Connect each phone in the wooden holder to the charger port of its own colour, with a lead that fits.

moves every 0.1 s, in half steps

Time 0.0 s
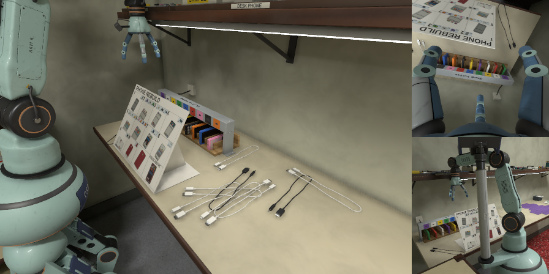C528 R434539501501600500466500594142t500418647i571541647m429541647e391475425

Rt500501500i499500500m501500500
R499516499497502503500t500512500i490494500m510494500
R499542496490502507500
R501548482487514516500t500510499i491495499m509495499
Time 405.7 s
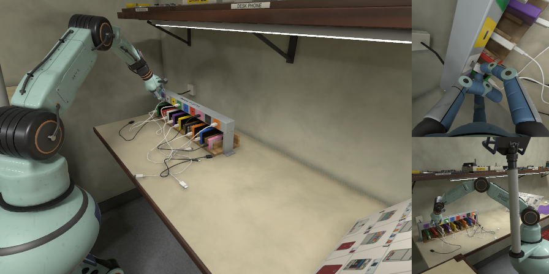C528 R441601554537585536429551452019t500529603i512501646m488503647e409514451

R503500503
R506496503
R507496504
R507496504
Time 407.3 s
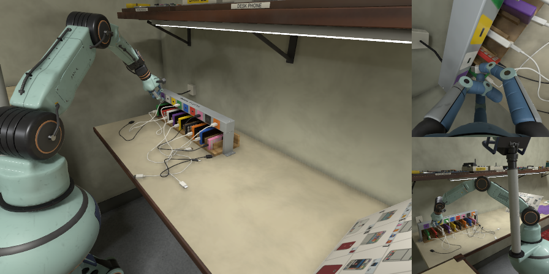C528 R439600552537585537429552452019t500529603i511499645m489507647e409511450

R497500497
hold
hold
hold
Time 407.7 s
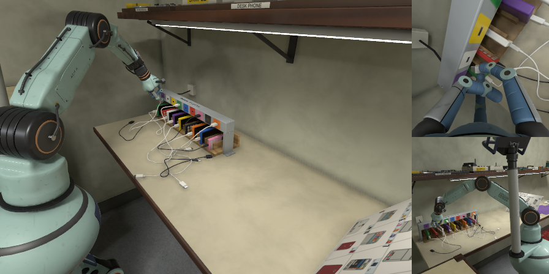C528 R439600552537585536429552452019t500529603i511499645m489507647e408511450

Ri487506497
Ri481508495
Ri475509492
Ri472506488
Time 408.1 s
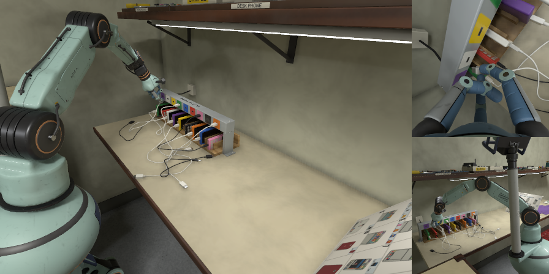C528 R439600552537585536429552452019t500529603i508501647m487509648e408511450

Ri470505485
Ri472504483
hold
hold
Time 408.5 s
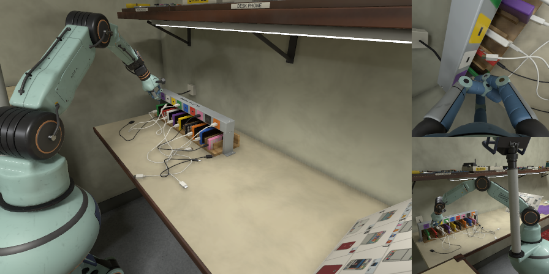C528 R439600552537585536429552452024t500529603i487502636m484509649e408511450

Ri516500508
hold
hold
hold
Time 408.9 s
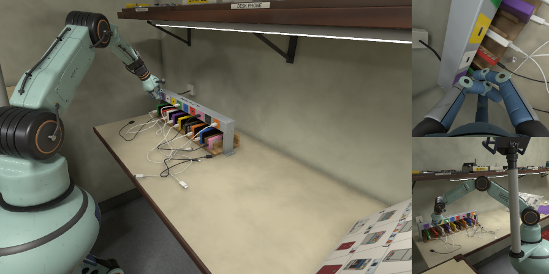C528 R439600552537585536429552452013t500529603i496495638m499508643e408511450

hold
hold
hold
hold
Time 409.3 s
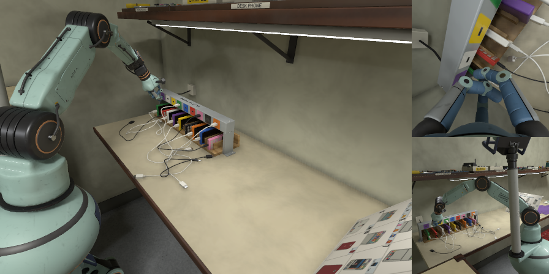C528 R439600552537585536429552452012t500529603i498495638m499508643e408511450

hold
hold
hold
hold
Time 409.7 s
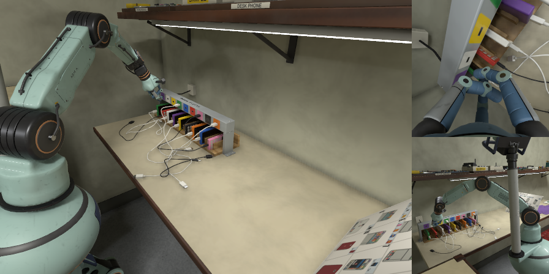C528 R439600552537585536429552452012t500529603i498495639m499508643e408511450

hold
hold
Ri516514508m484501504
Rm484501503
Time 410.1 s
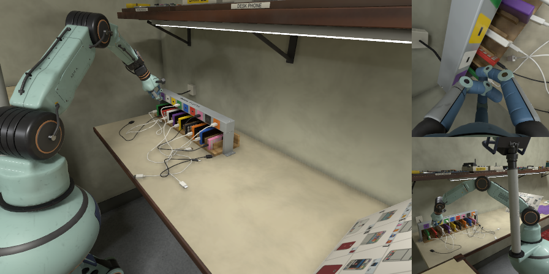C528 R439600552537585536429552452015t500529603i506501643m492508645e408511450

Ri514512506
hold
hold
hold
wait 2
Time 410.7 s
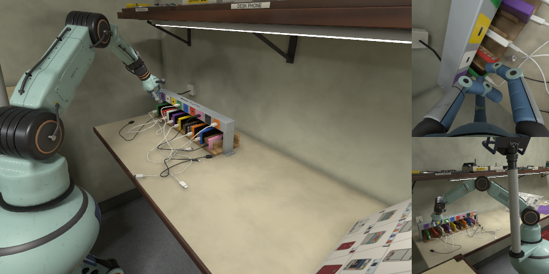C528 R439600552537585536429552452028t500529603i516509647m484509646e408511450

hold
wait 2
R498496473496484501500
R497492446490466502500
R496490432490458502500
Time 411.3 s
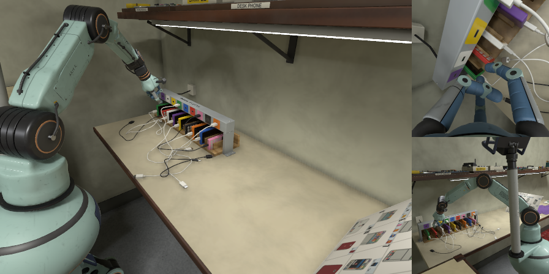C528 R438600546532587538435549442028t500529603i516509647m484509646e410506445

R495496434487458502500
R496502435487456502500
R496508438487458502500
R498514442489462500500
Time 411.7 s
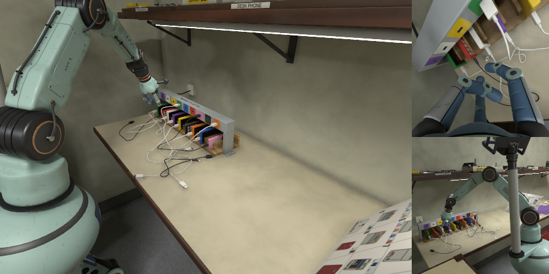C528 R437600532519590538457543421028t500529603i516509647m484509646e413496436

R492520451490468499500
R494524466491478497500
R497522480494488497500
R498514490
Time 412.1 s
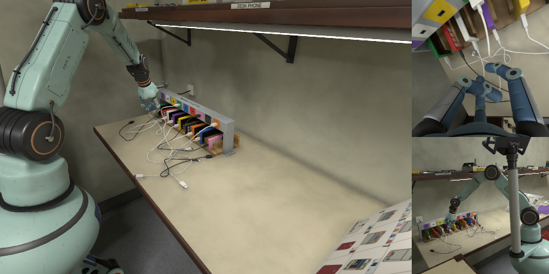C528 R435605524514592536472539412028t500529603i516509647m484509646e414494433

R499504496500498500500
hold
hold
hold
hold
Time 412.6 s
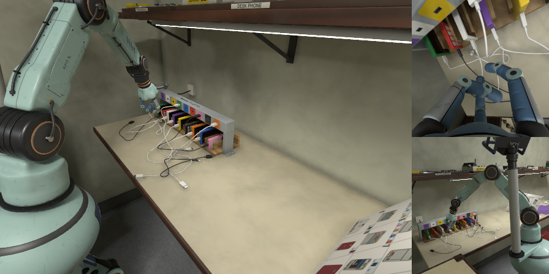C528 R435605523514592536473539412028t500529603i516509647m484509646e414494433

R500520500
R500540500499500501500
R500550500499502504500
R501548499
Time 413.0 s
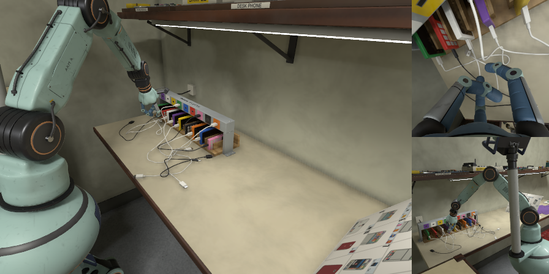C528 R435612524512593535472538412028t500529603i516509647m484509646e415497436

R500546497
R500540497500502503500
R500526500
R501510501500500500500
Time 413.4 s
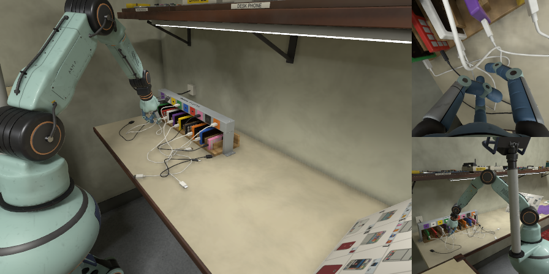C528 R435620523511593535470537412028t500529603i516509647m484509646e417501440

hold
hold
hold
hold
R500506500
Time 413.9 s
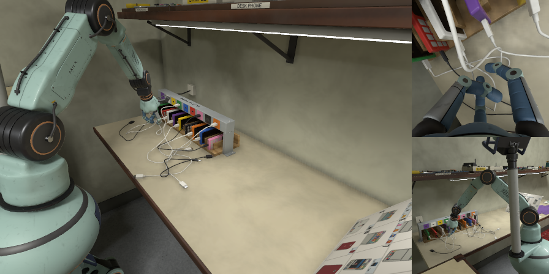C528 R435620523511593535470537412028t500529603i516509647m484509646e417501440

R500508500501500501500
R500506500
hold
hold
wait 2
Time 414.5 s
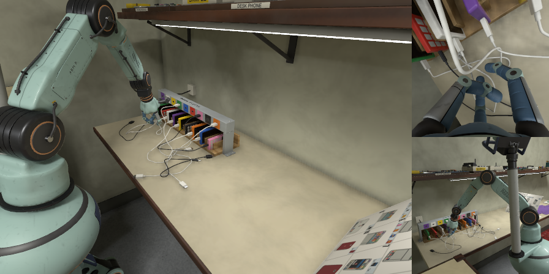C528 R435622523511593536470537412028t500529603i516509647m484509646e417502440

Ri492495500m509495501
Ri482490491m518490492
hold
hold
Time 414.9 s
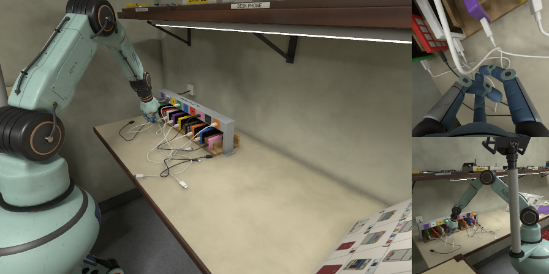C528 R435622523511593536470537412013t500529603i507502644m493502644e417502440

hold
hold
hold
hold
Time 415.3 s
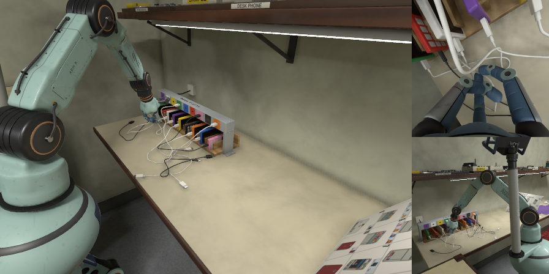C528 R435622523511593536470537412013t500529603i507500643m493500643e417502440

hold
hold
R496474499501500499500
R493446496504502499500
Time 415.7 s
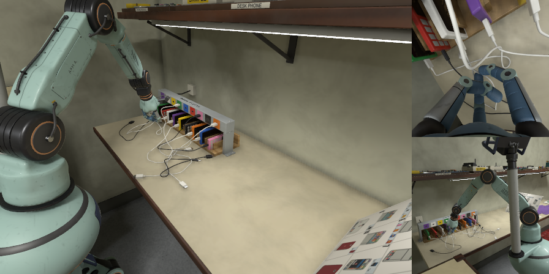C528 R435620523511593536470538412013t500529603i507500643m493500643e416501439

R490420490504504499500
R486406483504508499500
R481402465501514499500
R477414444500522500500
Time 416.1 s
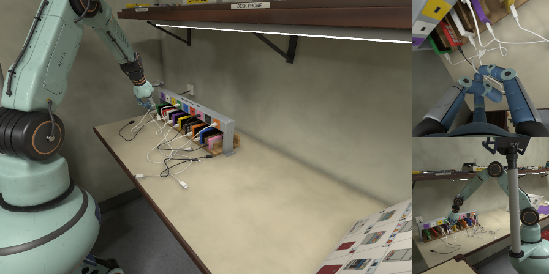C528 R432601519515591538465541416013t500529603i507500643m493500643e412489428

R475454423497530503500
R472496408493532504500
R475522417492528506500
R479532430492522506500
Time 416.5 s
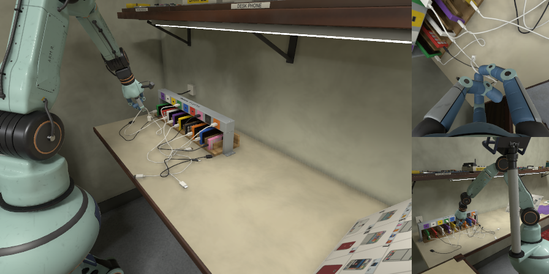C528 R426597500521593531446537425013t500529603i507500643m493500643e408481416

R485532446492516503500
R488524463494510503500
R494514480496506501500
R497506492
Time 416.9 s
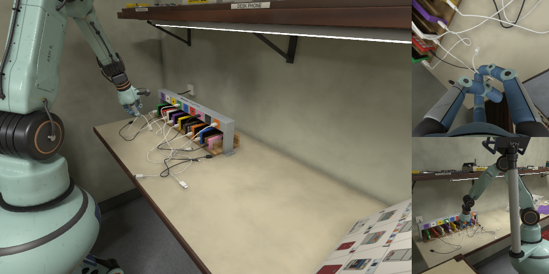C528 R424602493521594526440534428013t500529603i507500643m493500643e407481415

hold
hold
hold
hold
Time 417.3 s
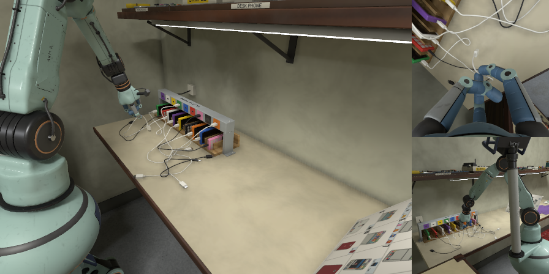C528 R424602492521594526440534428013t500529603i507500643m493500643e407481415

hold
hold
hold
hold
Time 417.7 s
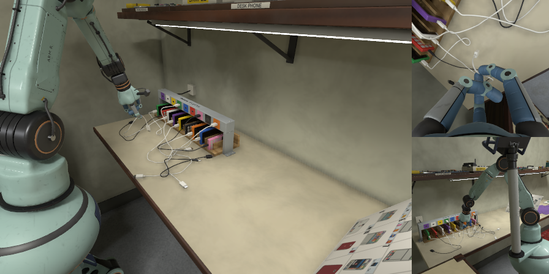C528 R424602493521594526440534428013t500529603i507500643m493500643e407481415

hold
R500524494
R497550489
R484568473499502501500
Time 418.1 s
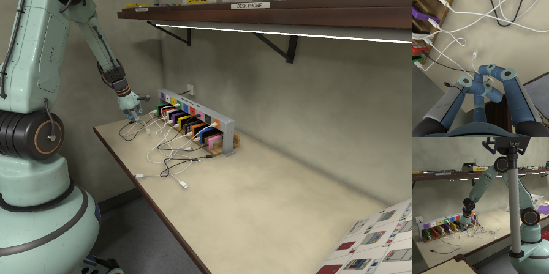C528 R424609491521594526440534428013t500529603i507500643m493500643e408482418

R470572454496504504500
R457570441493504507500
R451562438492504509500
R461556451492502506500
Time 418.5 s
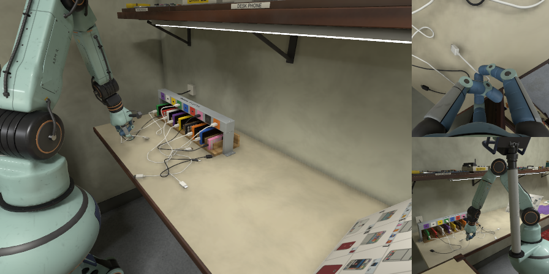C528 R415623479518596521436527428013t500529603i507500643m493500643e406486424

R473550465493502504500
R486540478
R493528487
R497516494500500503500
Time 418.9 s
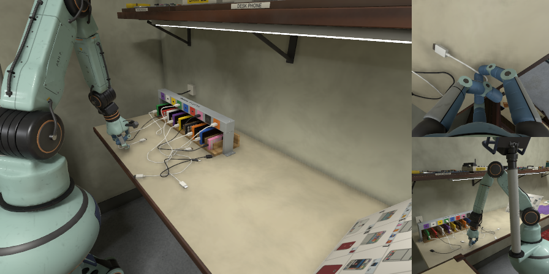C528 R412631475517597519435525428013t500529603i507500643m493500643e406489430

hold
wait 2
R500500500
hold
hold
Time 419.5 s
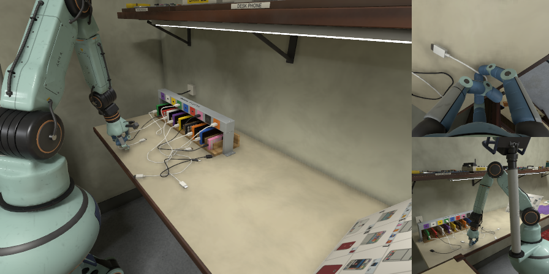C528 R412631475516597519435524428013t500529603i507500643m493500643e406490430

Ri507508504m493508504
Rm492508504
Ri507507503m493507503
hold
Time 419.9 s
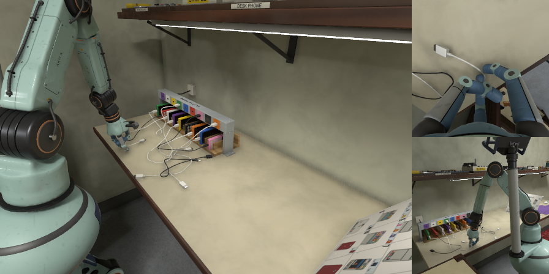C528 R412631475516597519435524428023t500529603i513507646m487507646e406490430

Ri506504502m496504501
Ri507505502m495505502
Ri508506503m494506502
Ri508507503m494505502
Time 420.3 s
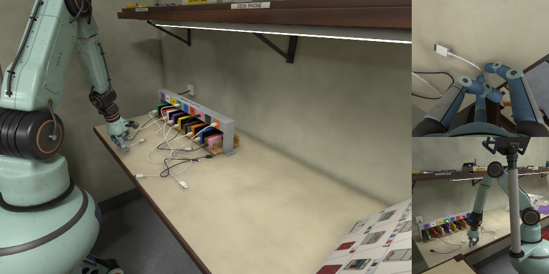C528 R412631475516597519435524428027t500529603i516509646m485509646e406490430

hold
Ri505505504m497502503
hold
hold
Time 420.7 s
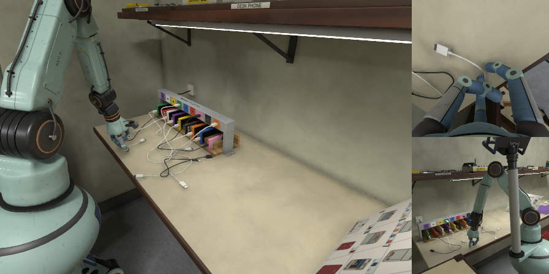C528 R412630474516597519435524428028t500529603i516509647m483510648e406489429

hold
Ri498499499m502498499
Ri497499498m504497497
Ri496499497m505497496
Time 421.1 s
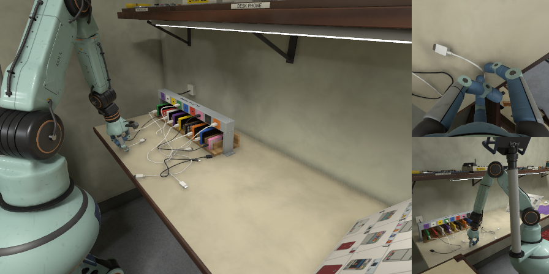C528 R412631474516597518435524428025t500529603i514508646m486508646e406489430

Ri496500497m504498496
Ri498501499m500501500
Ri501501501m498502502
Ri503501502m497502503
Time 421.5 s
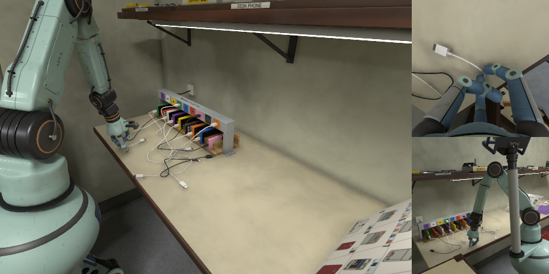C528 R412631475516597519435524428023t500529603i512508645m487508645e406490430

hold
Ri504500503m497501502
Ri505501503m496502502
Ri507501504m495503503
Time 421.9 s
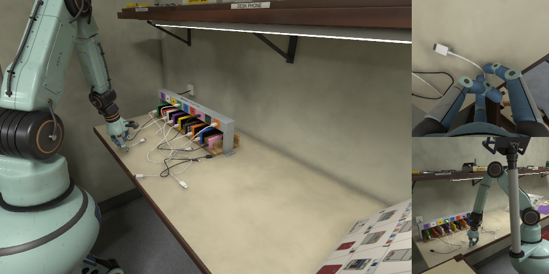C528 R412631474516597519435524428025t500529603i514508646m485508647e406490430

Ri508502504m495503503
Ri509503504
Ri509504503m495504502
hold
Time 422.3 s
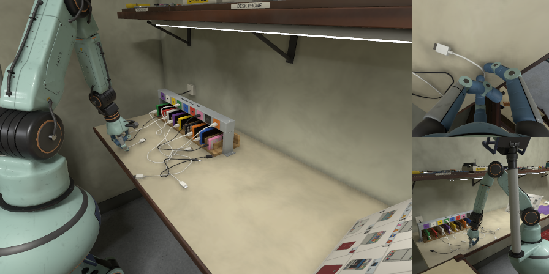C528 R412630474516597519435524428026t500529603i515507647m485508647e406489429

hold
R506490508501498496500
R512470520504494487500
R517464522508492483500i495499498m503498498
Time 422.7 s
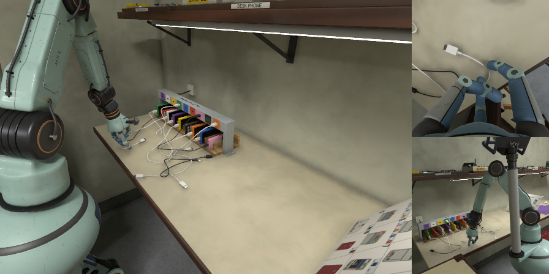C528 R413626477521595521439530427035t500529603i522511650m481512649e405488428

R519472515511492480500i493498497
R518482510513494481500
R510492507508496489500
hold
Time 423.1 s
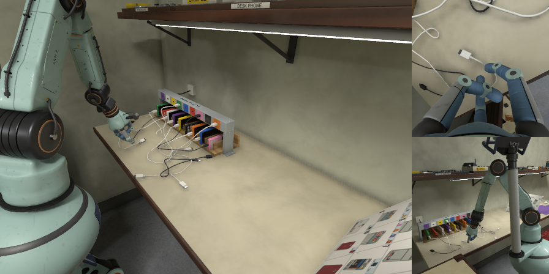C528 R417623480529591529445541427027t500529603i515509647m485509646e404487426

R500500500
hold
R506498500504498496500
R511496503510496493500
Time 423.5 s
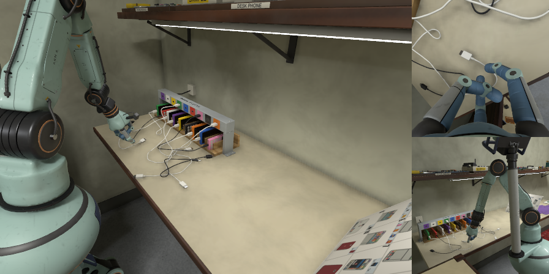C528 R417623480531590531447544427027t500529603i515509647m485509646e404487426

R514496505515496490500
R517498505518494490500
R518500507520494491500
R516502507517496494500
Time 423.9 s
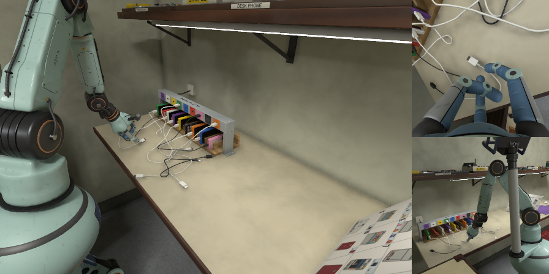C528 R421622481535584543452555431026t500529603i515509647m485509646e405487427

R511504506516496496500
R507504504511496497500
R503502503507498499500
hold
